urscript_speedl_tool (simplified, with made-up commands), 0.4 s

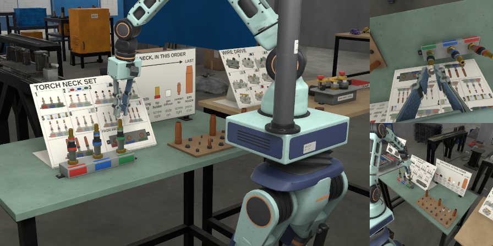R -216 397 1545, -13 98 14, -72 0 -69, 19. Base. Camera 586, 0 28 96, 100 0 0

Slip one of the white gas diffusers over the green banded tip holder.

speedl(in_tool([0.001, 0.002, 0.016, 0.00, 0.00, 0.00]), a=5)
rq_move(255)
set_base([0.000, 0.000, 0.000])
